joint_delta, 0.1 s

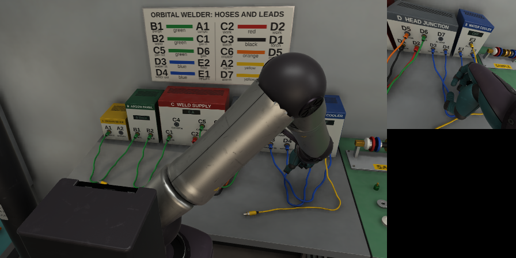R joints 73 43 33 102 41 18 -61, 492 -288 122, 14 34 -93, 92 -38 0, 6, tips 17 32 106, 18 62 108, 6 43 74, -10 40 67, -21 39 60. Torso joints 691. Base. Camera -327 -192 761, 83 21 -53, 21 -98 -5

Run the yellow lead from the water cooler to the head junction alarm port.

R566509529525434621386500t500500500i500500500m500500500r500500500l501500499 B500500500
